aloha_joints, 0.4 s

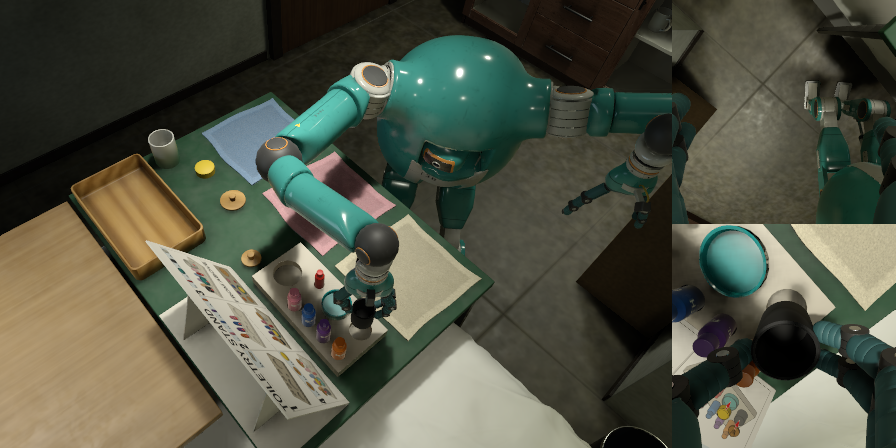R joints 113 59 -63 83 -87 102 133, 584 -182 134, 0 0 -100, -13 99 0, 40, tips 0 -29 145, 12 28 147, -12 28 146. L joints 142 108 -80 133 -57 101 -32, 331 302 223, 0 0 -100, 0 -100 0, 126, tips 0 75 145, 12 -74 147, -12 -74 147. Torso joints 356. Base. Camera 1049 -226 1057, -58 -3 -81, -13 99 5
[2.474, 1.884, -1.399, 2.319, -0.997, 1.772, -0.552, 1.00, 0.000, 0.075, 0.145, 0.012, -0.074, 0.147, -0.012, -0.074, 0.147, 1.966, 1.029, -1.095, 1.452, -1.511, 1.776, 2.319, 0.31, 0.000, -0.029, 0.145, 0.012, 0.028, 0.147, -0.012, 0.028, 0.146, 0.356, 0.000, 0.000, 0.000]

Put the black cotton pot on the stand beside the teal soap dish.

[2.473, 1.884, -1.399, 2.319, -0.997, 1.771, -0.553, 1.00, 0.000, 0.075, 0.145, 0.012, -0.074, 0.147, -0.012, -0.074, 0.147, 1.898, 1.022, -1.113, 1.477, -1.550, 1.707, 2.331, 0.20, 0.000, -0.016, 0.141, 0.012, 0.018, 0.144, -0.012, 0.018, 0.144, 0.356, 0.000, 0.000, 0.000]
